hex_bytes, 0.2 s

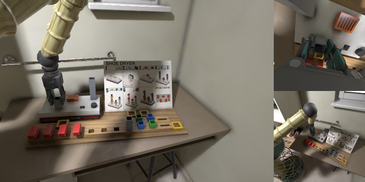R -383 507 724, 0 100 1, 98 0 17, 40. Camera 633, 3 51 86, 100 -6 0

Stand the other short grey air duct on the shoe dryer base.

7FB7FC72A800800800A3D
